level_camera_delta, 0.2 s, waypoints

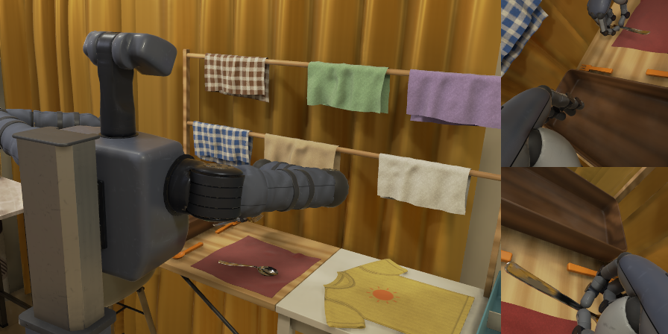R -19 608 1460, 0 100 0, -57 0 82, 0, tips 18 36 106, 19 53 107, 7 44 64, -10 42 58, -21 41 52. L -323 508 1500, 0 100 0, -93 0 -36, 96, tips 15 12 123, 21 -106 124, 4 -106 125, -13 -107 122, -28 -104 102. Base. Camera 680, 1 28 96, 100 -4 0

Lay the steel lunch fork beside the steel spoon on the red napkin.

R503496486500512500500t500503498i500497498m500500500r500500500l500500500 L500500500 B500500500
